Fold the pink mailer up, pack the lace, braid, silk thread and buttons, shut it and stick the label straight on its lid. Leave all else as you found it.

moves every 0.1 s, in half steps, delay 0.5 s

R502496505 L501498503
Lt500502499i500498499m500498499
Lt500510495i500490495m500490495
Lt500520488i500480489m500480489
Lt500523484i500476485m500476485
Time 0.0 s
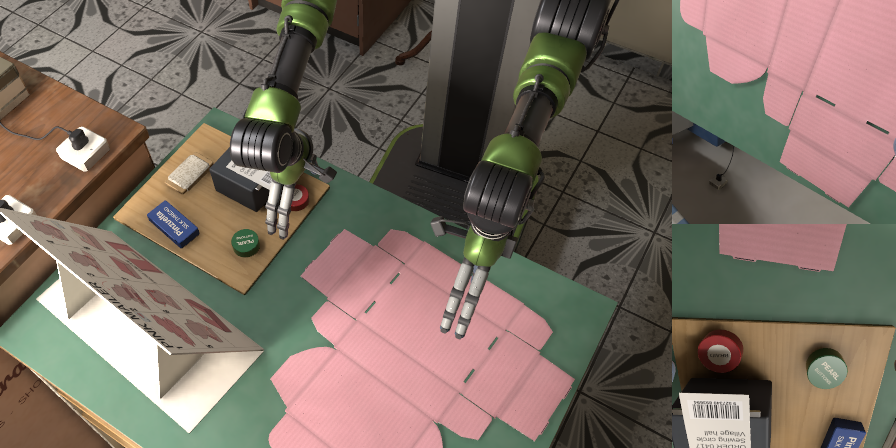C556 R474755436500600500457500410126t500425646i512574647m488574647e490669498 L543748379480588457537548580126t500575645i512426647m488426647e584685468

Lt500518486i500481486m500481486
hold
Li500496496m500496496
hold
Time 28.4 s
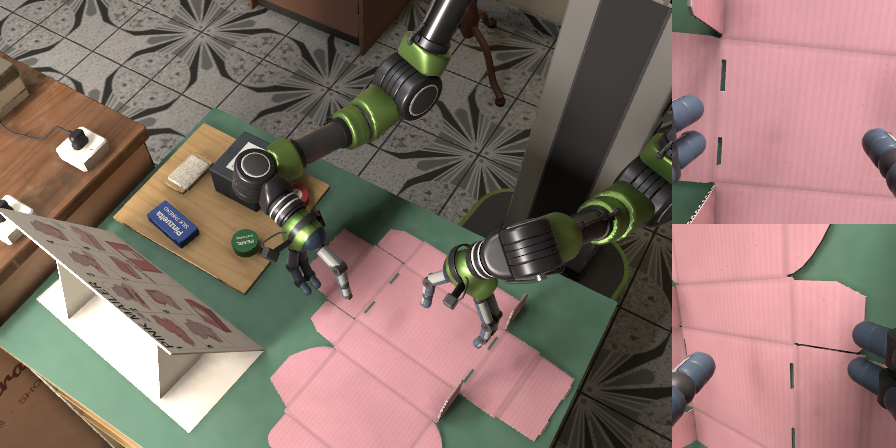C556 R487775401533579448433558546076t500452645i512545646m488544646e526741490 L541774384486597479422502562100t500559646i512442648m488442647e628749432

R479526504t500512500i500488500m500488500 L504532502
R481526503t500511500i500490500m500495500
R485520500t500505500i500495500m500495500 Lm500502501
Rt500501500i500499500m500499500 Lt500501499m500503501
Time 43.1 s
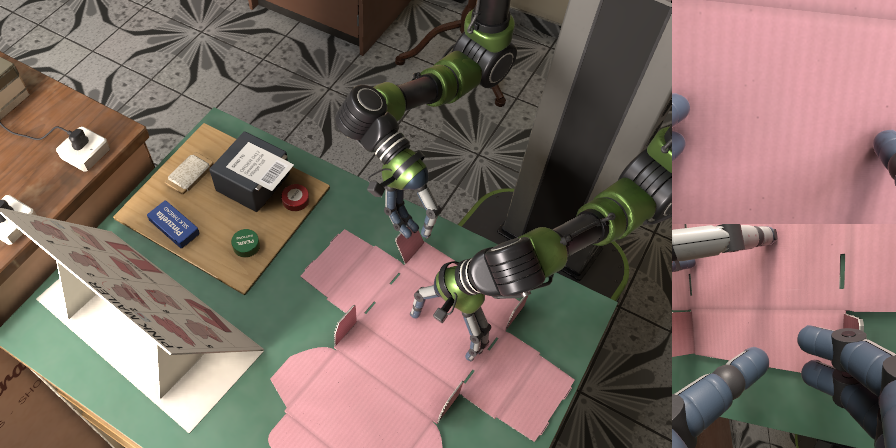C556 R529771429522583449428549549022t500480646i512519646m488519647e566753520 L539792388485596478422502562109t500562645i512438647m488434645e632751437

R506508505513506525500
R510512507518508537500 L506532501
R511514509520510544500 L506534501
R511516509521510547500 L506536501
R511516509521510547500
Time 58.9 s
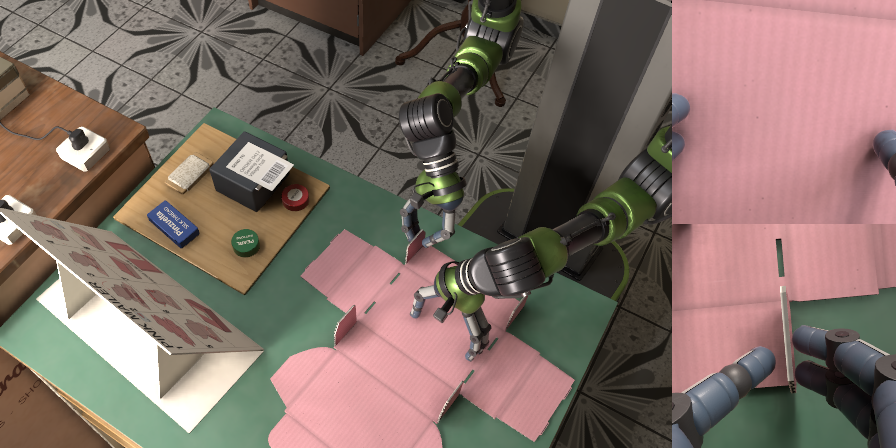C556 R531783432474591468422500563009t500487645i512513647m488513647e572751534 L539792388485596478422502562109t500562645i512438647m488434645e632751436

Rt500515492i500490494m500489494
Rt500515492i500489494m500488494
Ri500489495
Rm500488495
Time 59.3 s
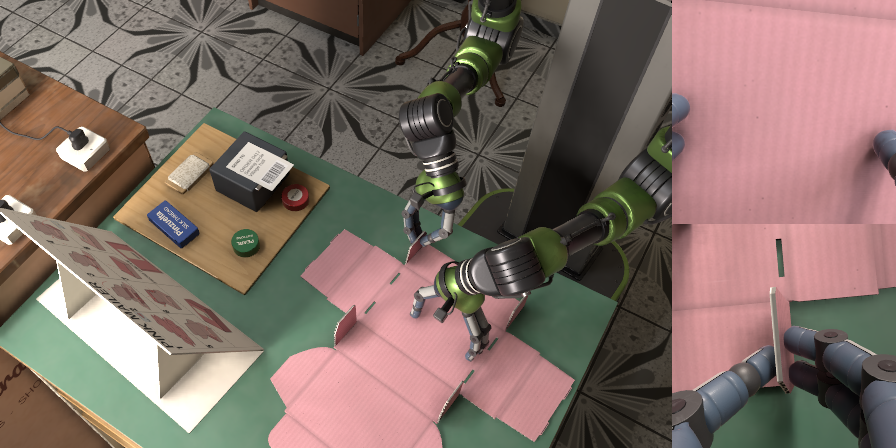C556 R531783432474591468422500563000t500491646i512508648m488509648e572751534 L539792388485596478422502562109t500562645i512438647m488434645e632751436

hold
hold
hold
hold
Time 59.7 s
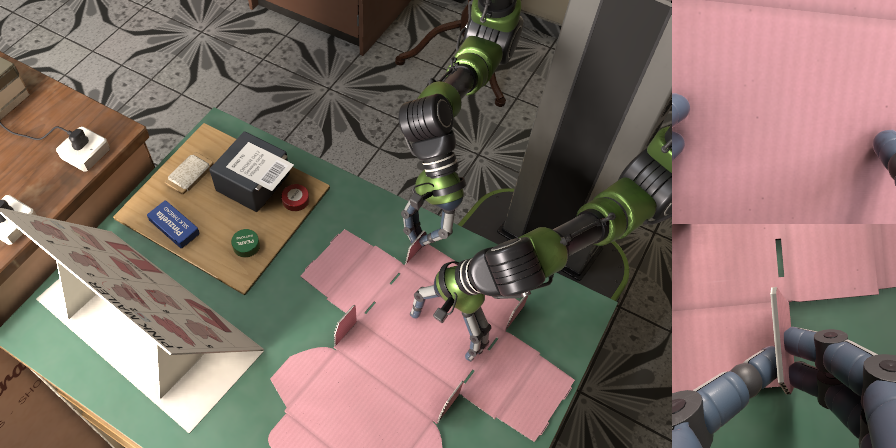C556 R531783432474591468422500563000t500493645i512507646m488508646e572751534 L539792388485596478422502562109t500562645i512438647m488434645e632751437

R498498495
R491492485504500500500
R481484474508500497500
R473480463511502496500
R467482457512502497500
R464486453512502497500
R463492450512502497500
R461500450512502497500
R461508450512502497500
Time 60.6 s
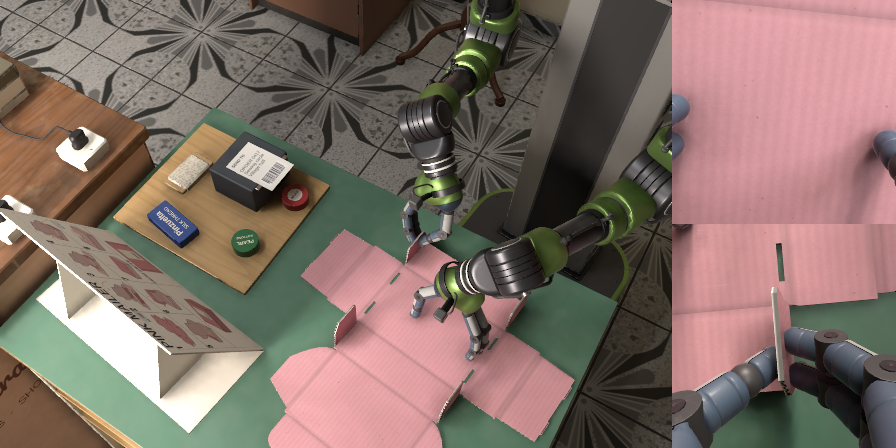C556 R530782431475592470422499563000t500493644i512508646m488508646e571752531 L539792388485596478422502562109t500562645i512438647m488434645e632751436

R462516452512500497500t500512494i500488495m500486494
R465524456512500497500
R466532458512502497500
R470538460512502497500
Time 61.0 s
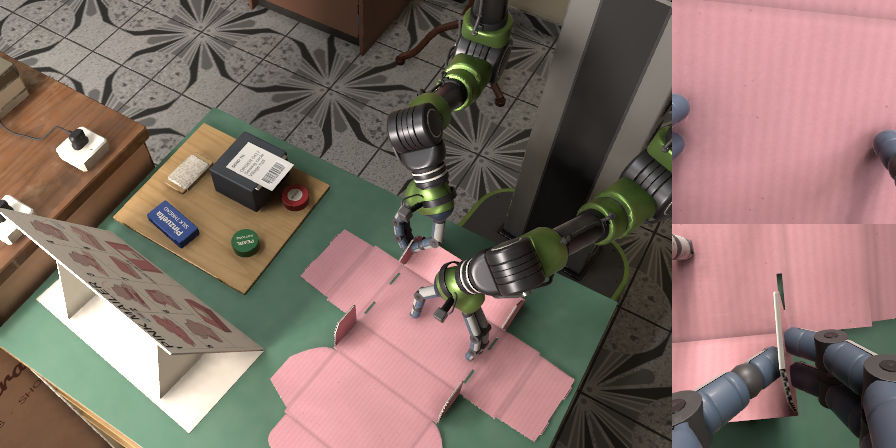C556 R526780425477594477423496563000t500493644i512508646m488508646e565753520 L539792388484596478422502562109t500562645i512438647m488434645e632751437

R474544466512502497500
R478544470511502496500
R485536480508502497500
R491524487
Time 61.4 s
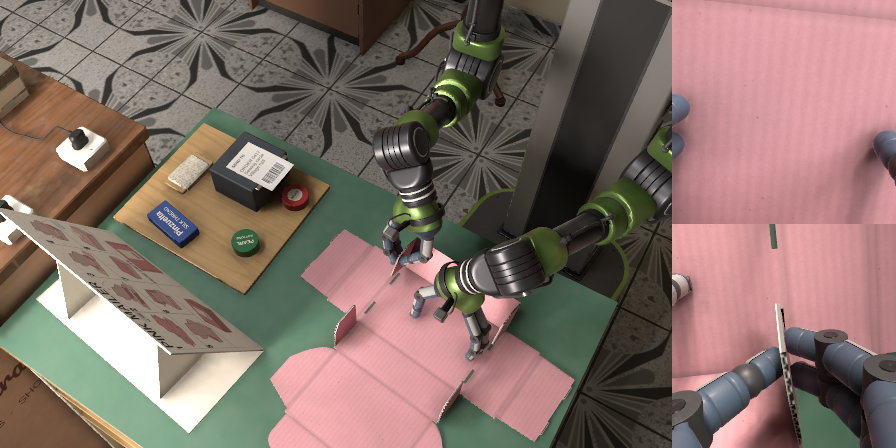C556 R521781419479596484423493563000t500494644i512508646m488509646e559753510 L539792388484596478422502562109t500562645i512438647m488434645e632751437

R493516492502500501500
hold
Rt500512495m500487495
hold
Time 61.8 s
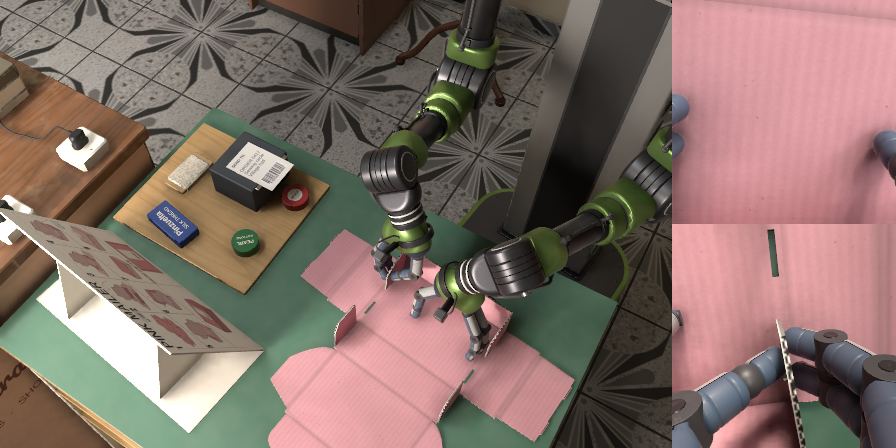C556 R517786413480598491423491563000t500494644i512508647m488509646e554751502 L539792388485596478422502562109t500562645i512438647m488434645e632751437

R497504497
hold
hold
hold
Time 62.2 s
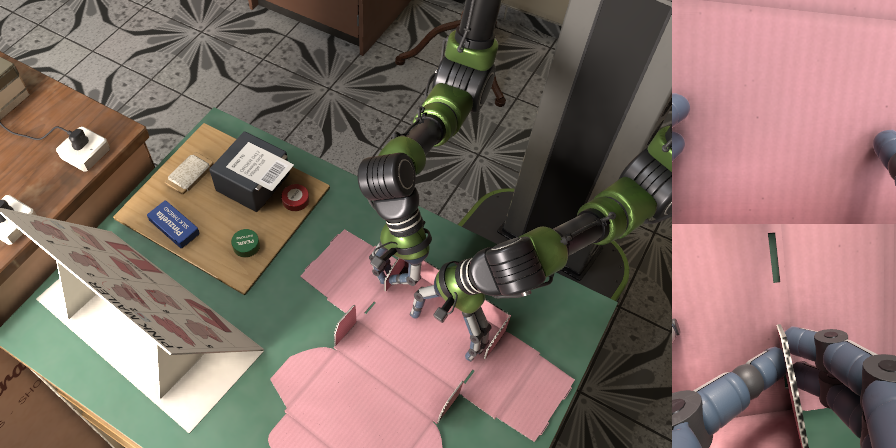C556 R516787413481598493423490563000t500494643i512508647m488509647e554751500 L539792388484596477422502562109t500562645i512438647m488434645e632751436

R499502497
hold
hold
hold
hold
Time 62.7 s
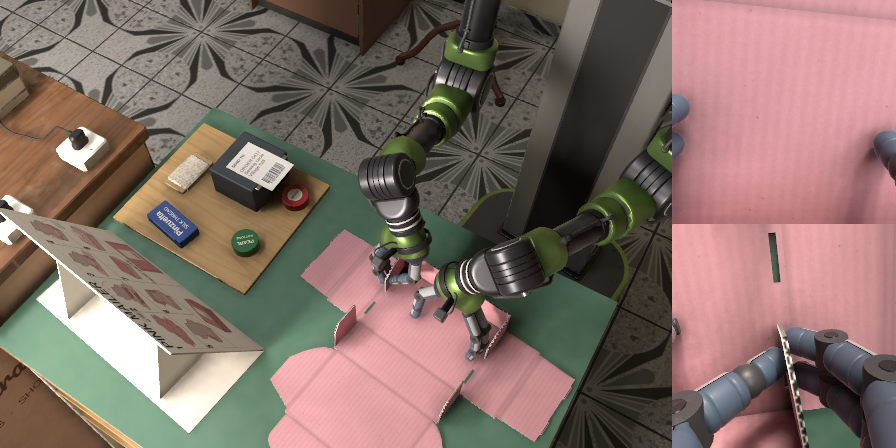C556 R516787413481598493423490563000t500494644i512508647m488510647e554751501 L539792388485596478422502562109t500562645i512438647m488434645e632751437

R499502497
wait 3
Rt500511494i500489495m500487494
Rt500505498i500495498m500494498
Rt500499500i500501500m500501500
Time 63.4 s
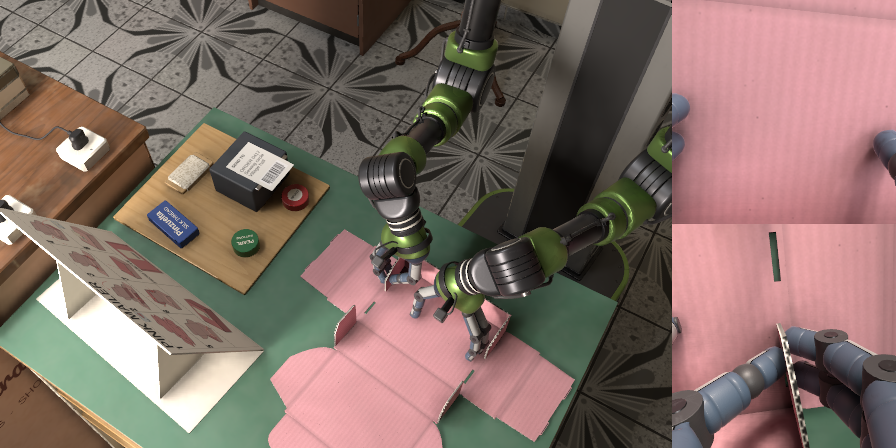C556 R517787413481598493423490563000t500494644i512508647m488510647e554751501 L539792388485596478422502562109t500562645i512438647m488434645e632751436

Rt500498500i500502500m500502500
Rt500497500i500503500m500503500
Rt500496500i500503500m500504500
Rt500490501i500509500m500508500
Rt500487501i500512499m500510499
Rt500489501
Rt500493501i500506500
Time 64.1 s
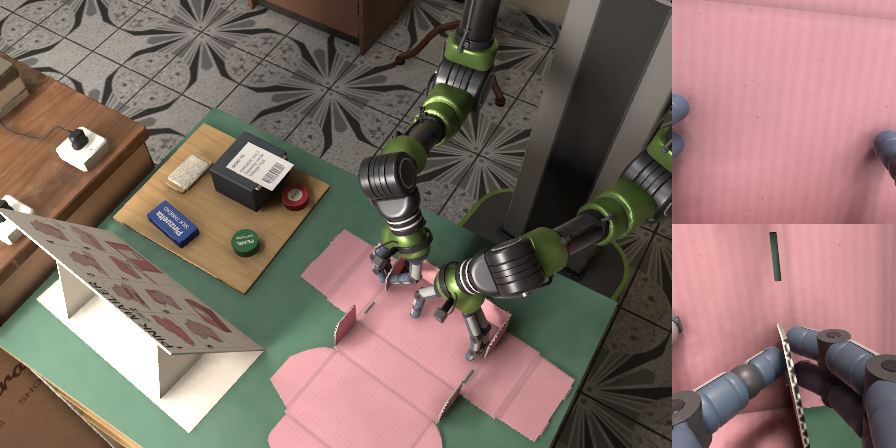C556 R517787413481598493423490563001t500493644i512510647m488511647e554751501 L539792387485596478422502562109t500562645i512438647m488434645e632751436

hold
hold
hold
hold
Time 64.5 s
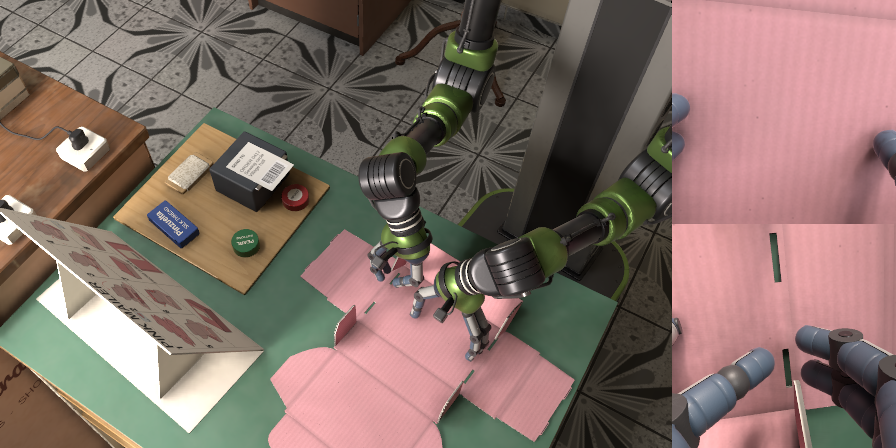C556 R517787413481598493423490563018t500483645i512517647m488519647e554751501 L539792387485596478422502562109t500562645i512438647m488434645e632751437

hold
R495476498
R491442496499500497500
R478420499492502490500
R467420509483502479500
R457440518474502471500
R453458522469504466500
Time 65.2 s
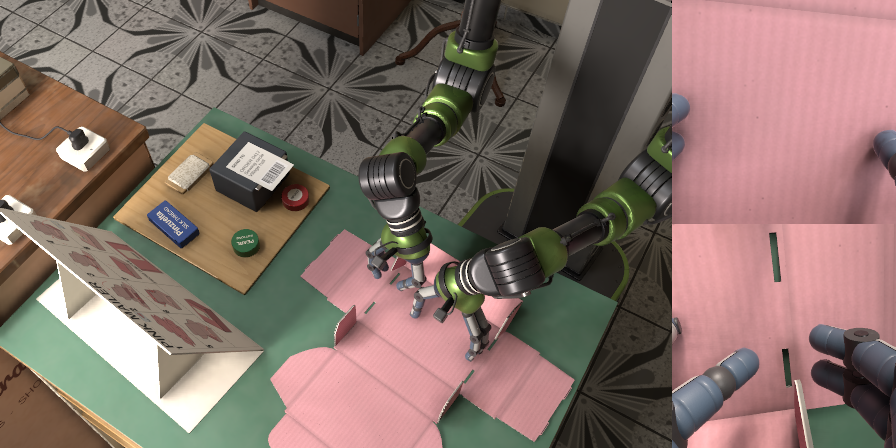C556 R517787413481598493423490563029t500477646i512523647m488523646e554751501 L539792387485596478422502562109t500562645i512438647m488434645e632751437

R450474523467504465500
R449480525468504464500
R449484525466504463500
R450484523466504463500
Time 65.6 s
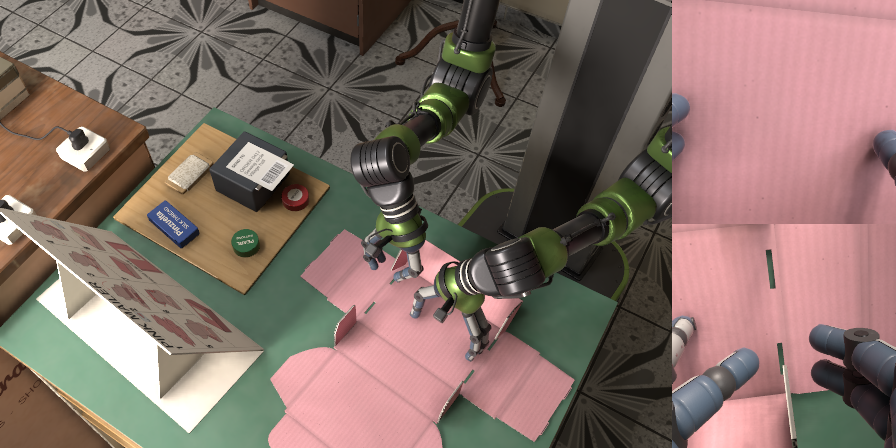C556 R514777413485598489423495564029t500477646i512523647m488523646e551750499 L539792387485596478422502562109t500562645i512438647m488434645e632751436

R449486525466504463500
R447488524467504465500
R441504533469504466500
R434524540472504470500
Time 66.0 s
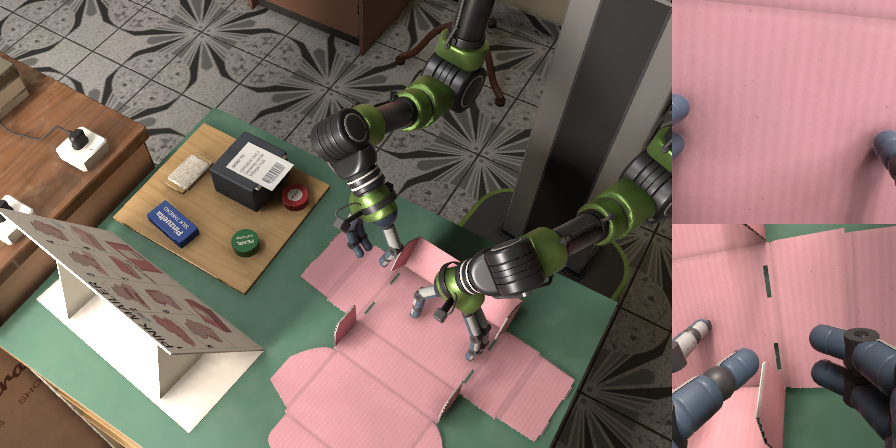C556 R507771417503596472426521564030t500476646i512523647m488523646e548751502 L539792387485596478422502562109t500562645i512438647m488434645e632751437

R428552547479502478500
R427576550488502488500
R438590545
R453590536
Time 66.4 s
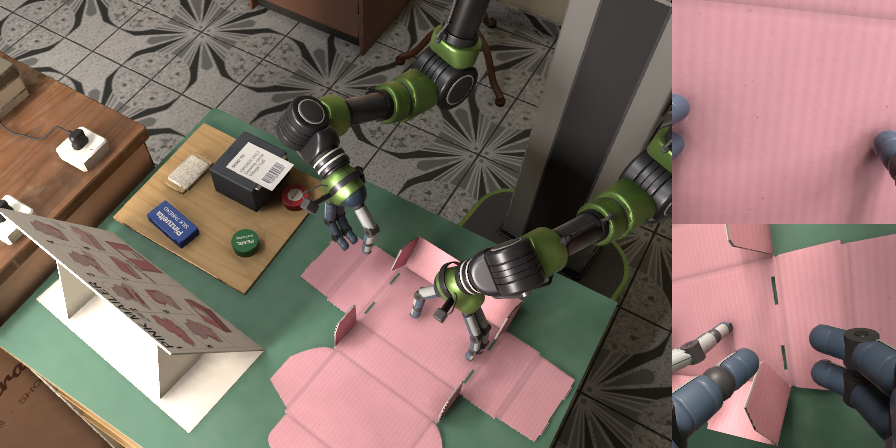C556 R500768420521587455434547559030t500476646i512523647m488523646e544750504 L539792388485596478422502562109t500562645i512438647m488434645e632751436

R470582522
R487572509
R501550498
R511530490
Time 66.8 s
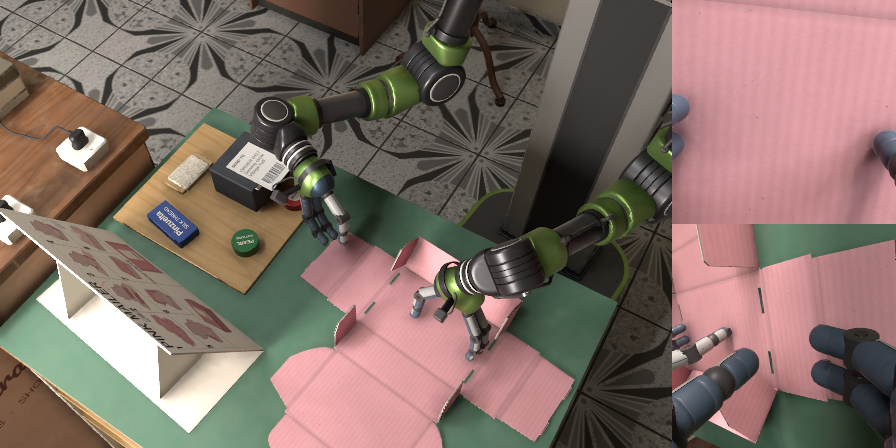C556 R489774427532576443443563552030t500476646i512523647m488523646e538749505 L539792388485596478422502562109t500562645i512438647m488434645e632751437

R518512484
R522506481
R519506482
Rm500500502
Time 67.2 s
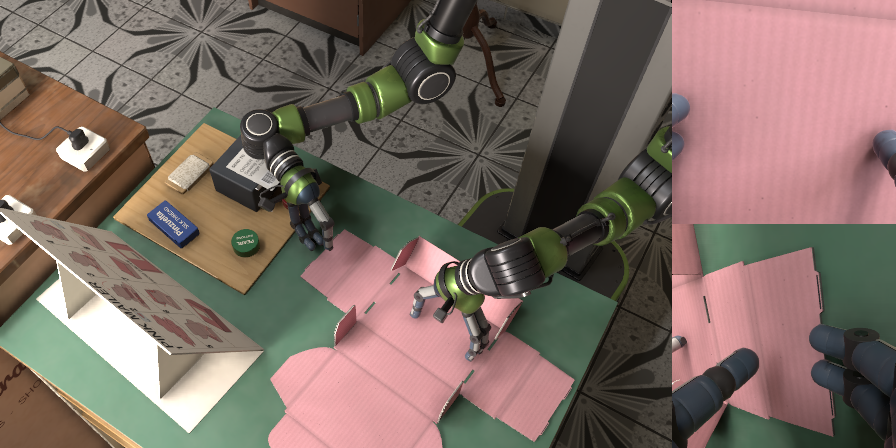C556 R483787432532575442444564552030t500476646i512523647m488523646e534748506 L539792388485596478422502562109t500562645i512438647m488434645e632751437

hold
hold
Rm500496502
hold
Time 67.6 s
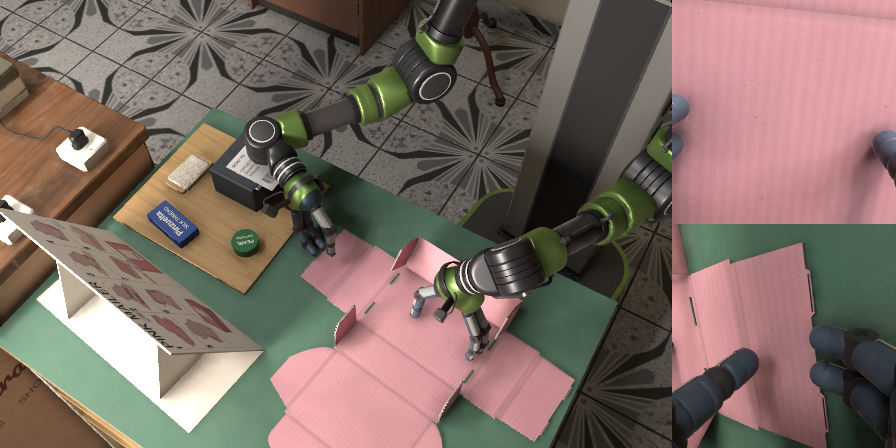C556 R484790431531576443443563553030t500476646i512523647m488523646e535748506 L539792388484596478422502562109t500562645i512438647m488433645e632751437

R511510490m500495501
R511508490m500494501
R509502491
R508498493m500493501
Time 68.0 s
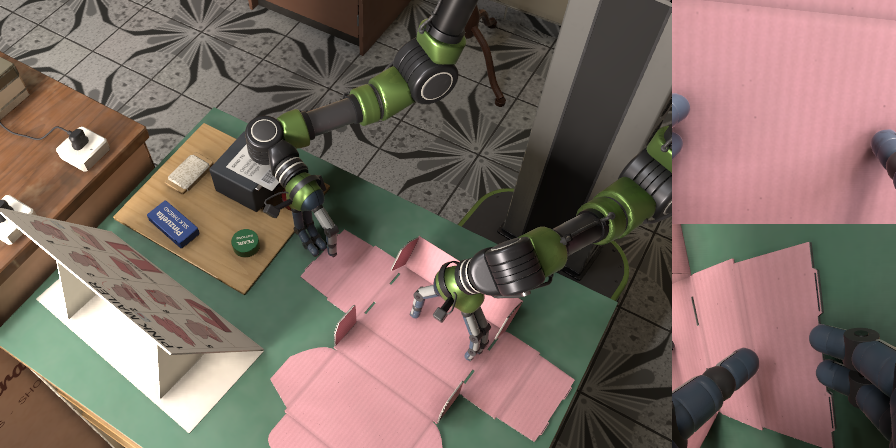C556 R485789431531577444442562553031t500476646i512523647m488526646e535748506 L539792388484596478422502562108t500561645i512438647m488433645e632751437

R508494493m500491500
R508490493m500490499
R509484491m500488498
R509476489m500486497
R513472486m500484496
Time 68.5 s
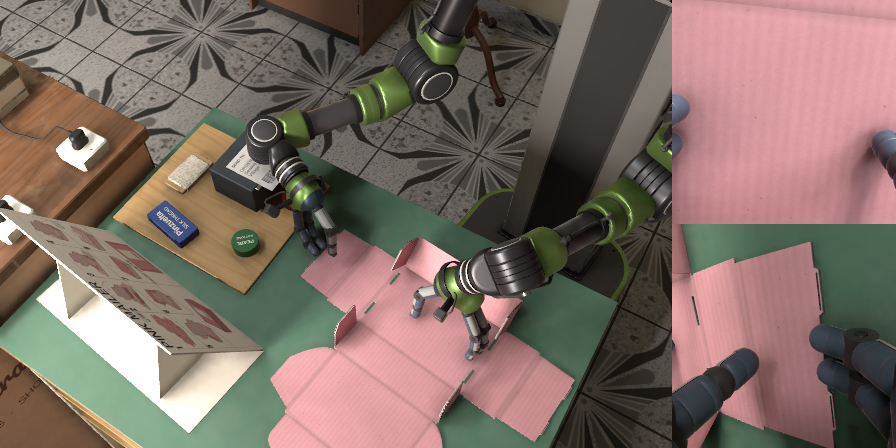C556 R485789431531577444442562553031t500476646i512523647m488527647e536748505 L539792388484596478422502562109t500561645i512438647m488433645e632751437

R519470482m500482495
R522470479m500480494
R527468475m500478494
R529472476m500477494
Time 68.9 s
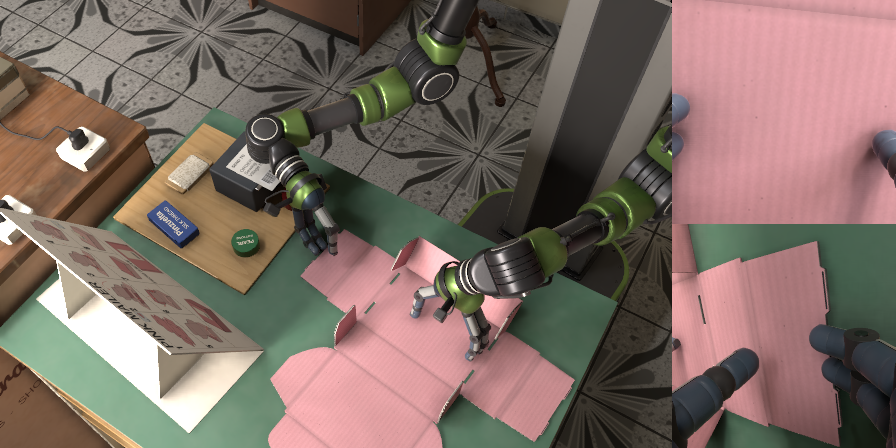C556 R485787430531577444443562553033t500476646i512523647m488530649e536748506 L539792388485596478422502562109t500562645i512438647m488433645e632751437

R526482477m500477494
hold
hold
Rm500506503
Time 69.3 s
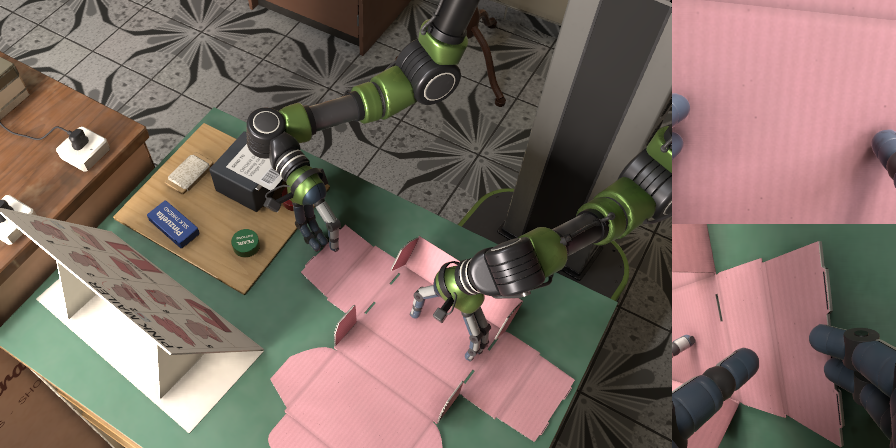C556 R486782429531577444442562553034t500476646i512523647m488531648e537749506 L539792388484596478422502562109t500561645i512438647m488433645e632751437

Rm500513505
Rm500514504
hold
R494508504
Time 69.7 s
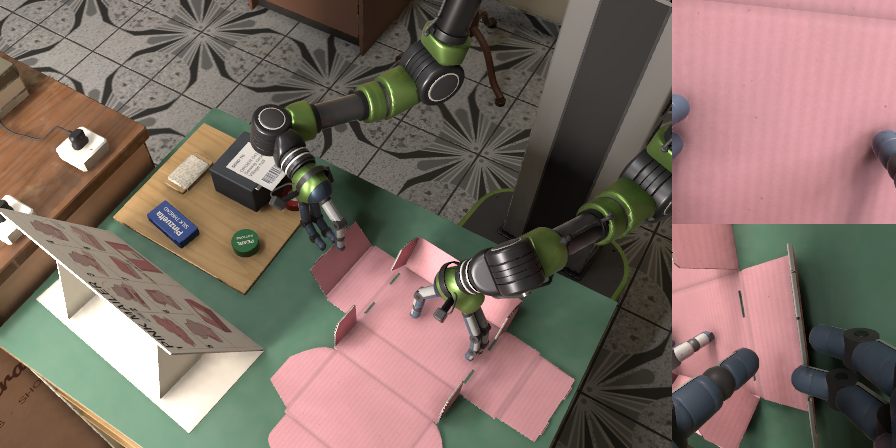C556 R490778427531577444442562553023t500476646i512523647m488509642e539749505 L539792388484596478422502562109t500562645i512438647m488434645e632751437

R473528521
R458548534
R462562531
R479560517
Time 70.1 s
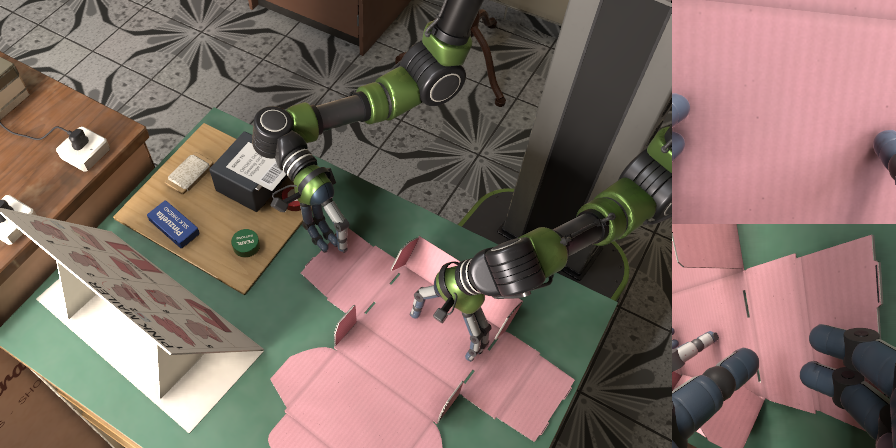C556 R490778426532576443443563553027t500476646i512523647m488518646e539749506 L539792387485596478422502562109t500562645i512438647m488434645e632751436

R504544495
R522522479
R534498469
R539476467504502502500
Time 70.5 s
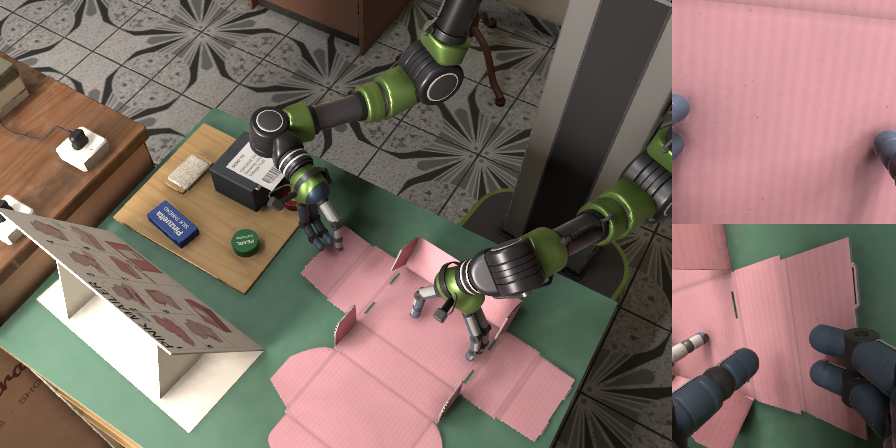C556 R487781429532576443443563553029t500476646i512523647m488522646e537749506 L539792387485596478422502562109t500562645i512438647m488434645e632751436

R536452468505502504500m500501501
R534434469507502508500
R536426468508502510500
R540424465508502512500
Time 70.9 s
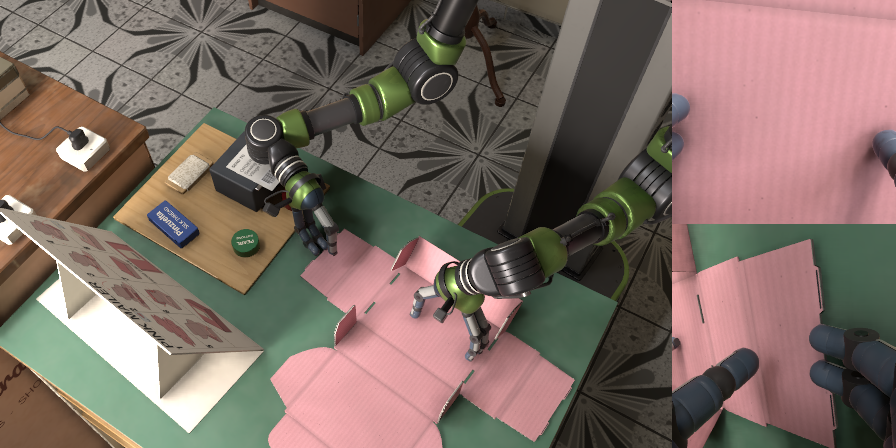C556 R486789430532576443443564552029t500476646i512523647m488522646e536748506 L539792388485596478422502562109t500562645i512438647m488433645e632751437

R546430461506504516500
R550436457506504516500
R556444453503504517500
R561452448504504515500
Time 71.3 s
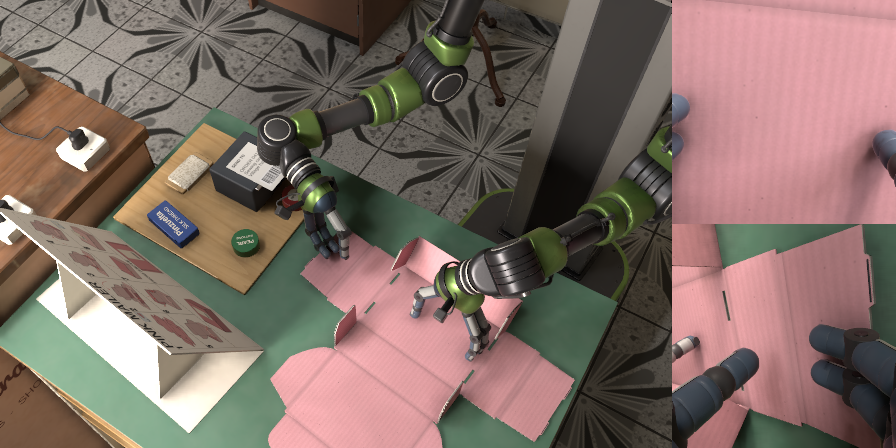C556 R492783426530578444442561554030t500476646i512523647m488523647e541750506 L539792388485596478422502562109t500562645i512438647m488434645e632751437

R566462446503502512500
R568472443505502509500
R568482441506502507500
R564492446506502507500
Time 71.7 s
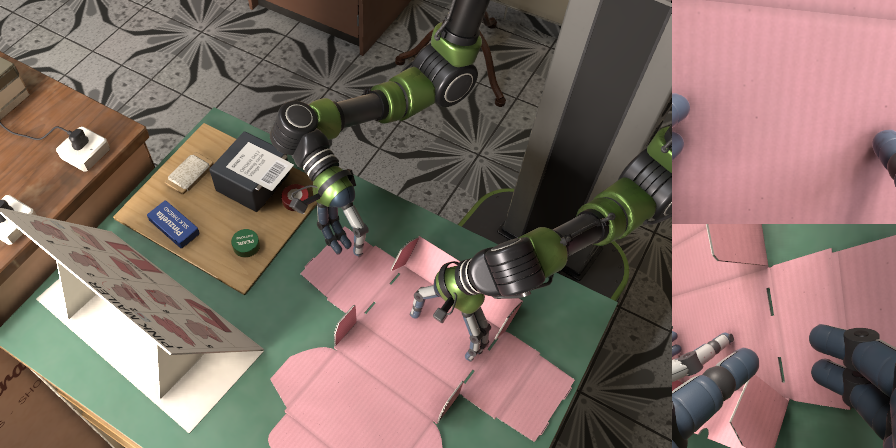C556 R498771420522582447439554558030t500476646i512523647m488523647e545751506 L539792388485596478422502562109t500562645i512438647m488433645e632751436

R544496461
hold
hold
hold
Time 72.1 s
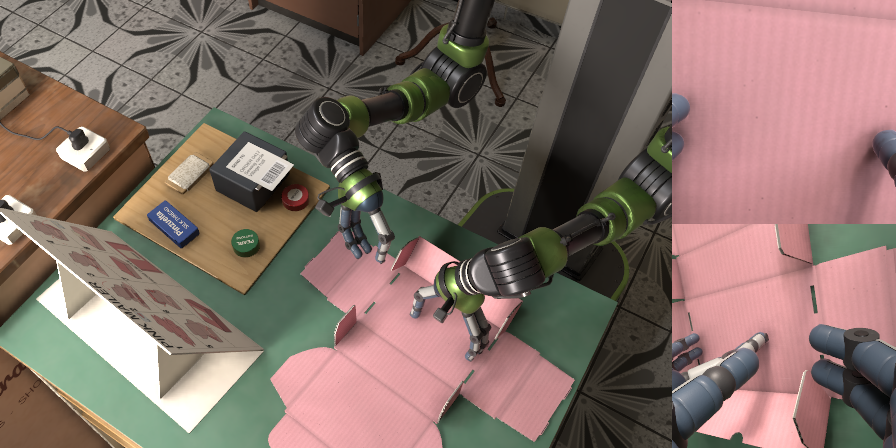C556 R508764412515585449436547560030t500476646i512523647m488523647e549751505 L539792388485596478422502562109t500562645i512438647m488434645e632751437

hold
R467512525497498492500
R433520551492496483500
R405526574488496477500
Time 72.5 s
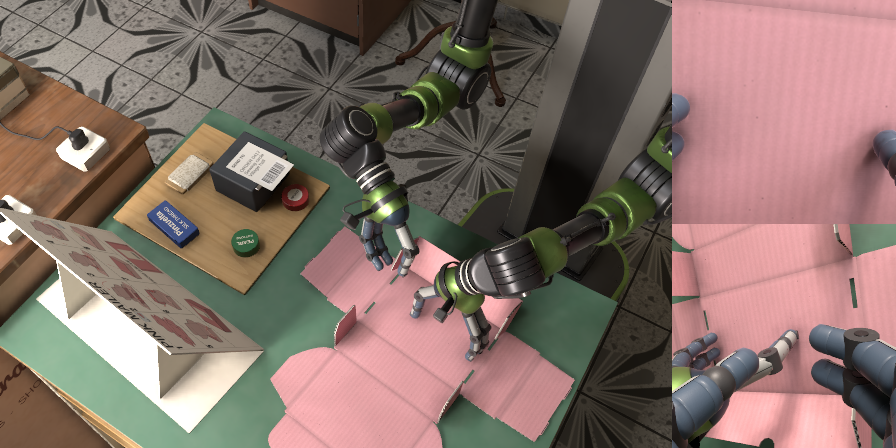C556 R516763405512587451435544562030t500476646i512523647m488523647e551751504 L539792388485596478422502562109t500562645i512438647m488434645e632751436

R395528582487494476500
R394530584487494476500
R395536582488494477500
R405554575492496483500
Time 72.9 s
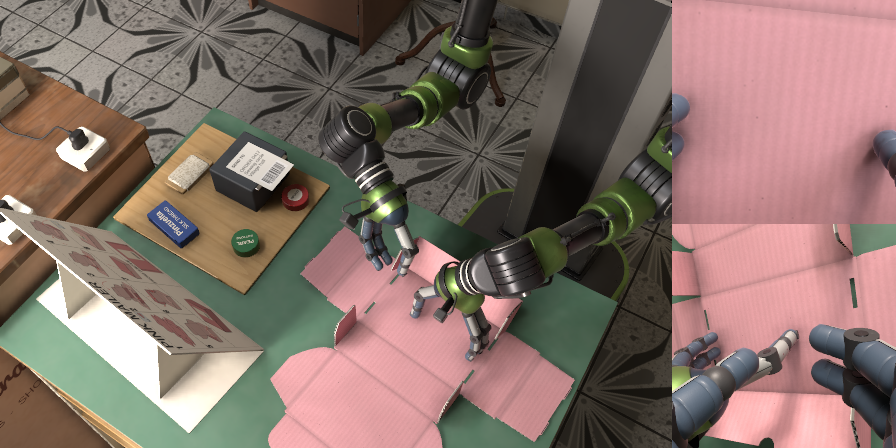C556 R515764407513586451435545561030t500476646i512523647m488523647e551751504 L539792387485596478422502562109t500562645i512438647m488434645e632751437

R416570565496498489500
R436582550498500495500
R456584535
R475576517
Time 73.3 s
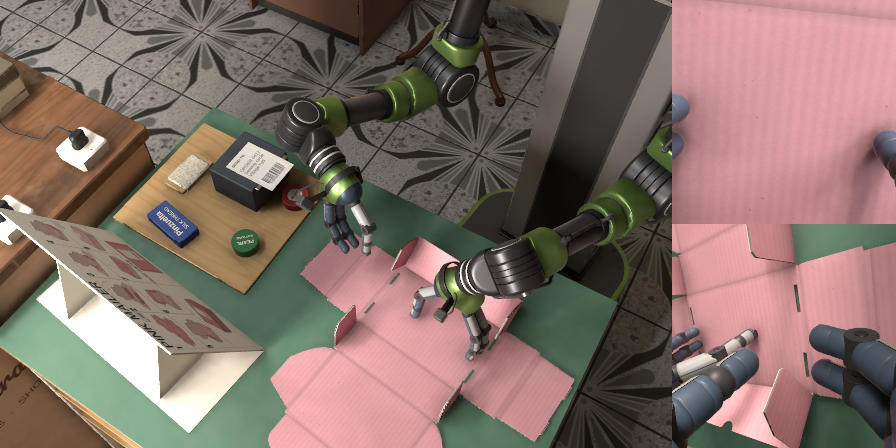C556 R499768420526579445440558555030t500476646i512523647m488523647e545751506 L539792387485596478422502562109t500562645i512438647m488434645e632751437

R490564507
R502544496
R509524489
R516510485
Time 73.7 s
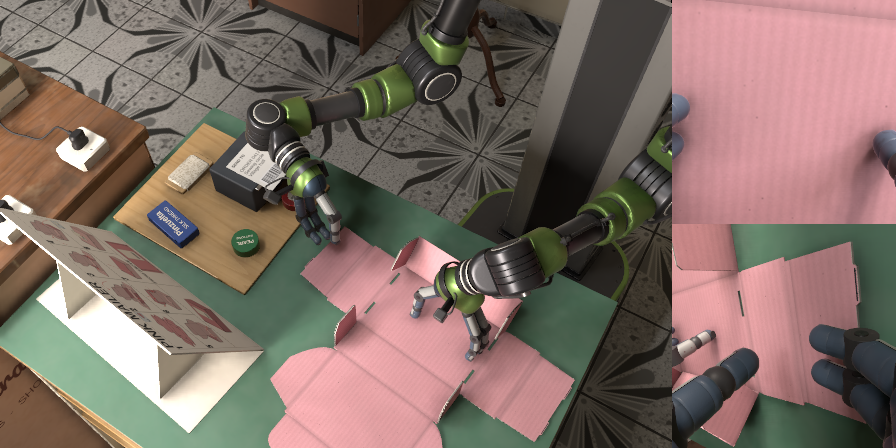C556 R486778430532575442444564552030t500476646i512523647m488523647e537749506 L539792388485596478422502562109t500562645i512438647m488434645e632751437

R516504483
R515502487m500498499
hold
hold
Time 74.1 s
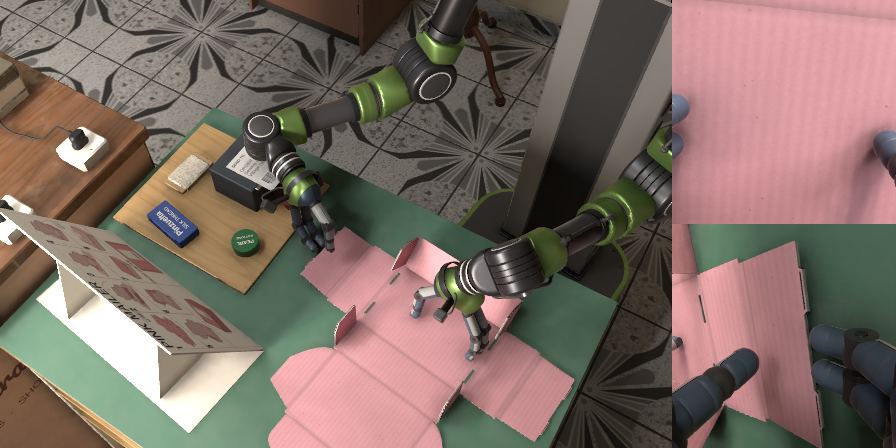C556 R484788432532575442444564552030t500476646i512523647m488523647e535748506 L539792388485596478422502562109t500562645i512438647m488434645e632751437

Ri500499500
hold
hold
R506500492
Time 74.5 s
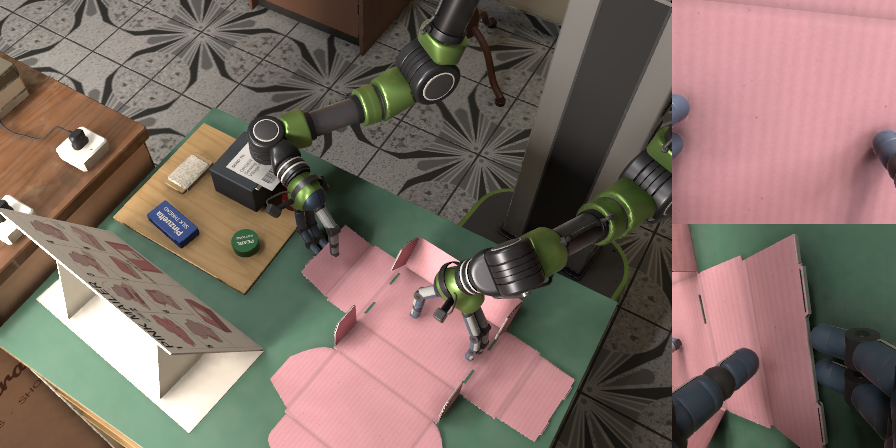C556 R486788430532576443444564553030t500476646i512524647m488524647e536748506 L539792388484596478422502562109t500562645i512438647m488433645e632751437

R510500487
R517498481
R517496481
R518486480502500501500
R517472481503500503500
R520458480505500504500
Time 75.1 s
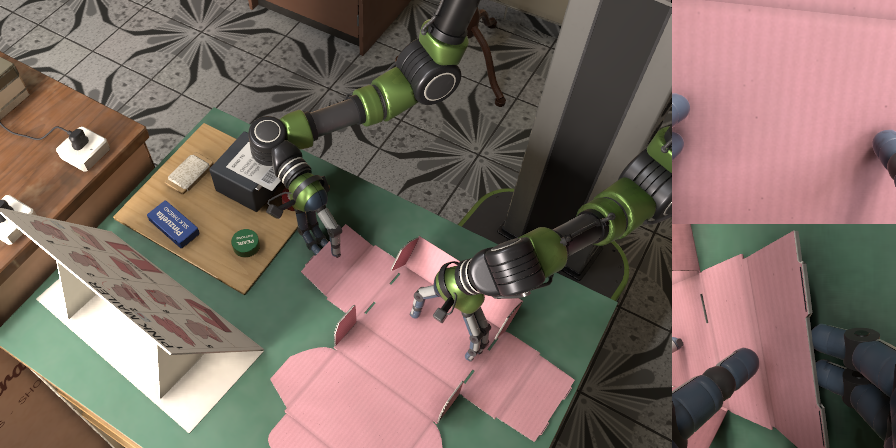C556 R487788430532576443444564553030t500476646i512523647m488523646e537749506 L539792388485596478422502562109t500562645i512438647m488433645e632751437

R522446479506500507500
R529438474507502510500
R534434469508502512500
R542434466507504514500m500499500
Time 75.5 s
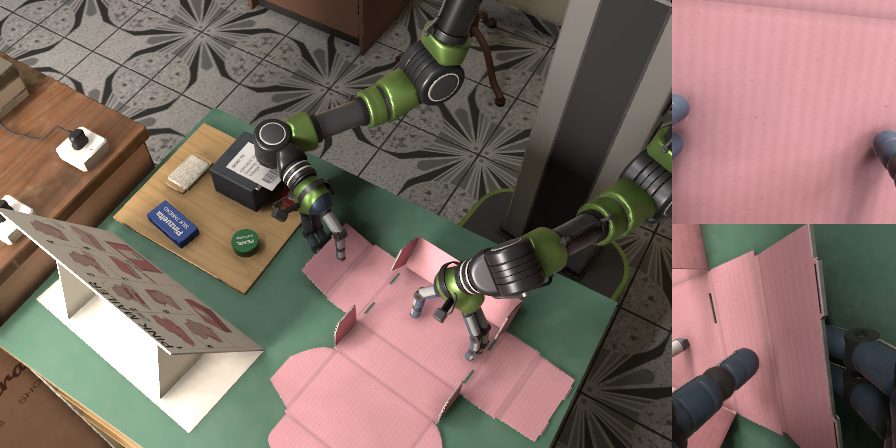C556 R490787427532576443444563553030t500476646i512523647m488523646e539749506 L539792388485596478422502562109t500562645i512438647m488433645e632751437

R547436460506504516500
R556442455504504515500m500498500
R560450450504504515500m500497500
R565460448505502513500
